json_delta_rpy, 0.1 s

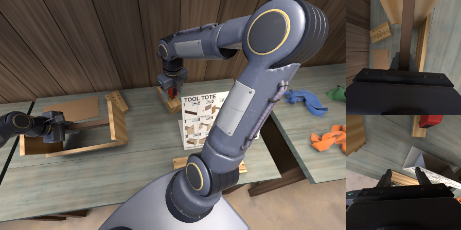R 390 -321 311, 0 0 -100, 0 -100 0, 66. L 549 77 229, 19 -47 -86, -82 40 -40, 20. Base. Head -38 56. Camera 28 -44 833, 44 -34 -83, -61 -79 0

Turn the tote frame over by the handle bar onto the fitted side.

{"left": {"position": {"x": -13.6, "y": 6.4, "z": -2.1}, "rotation": {"roll": -1.8, "pitch": -3.3, "yaw": 0.0}, "grip": 0.00}}
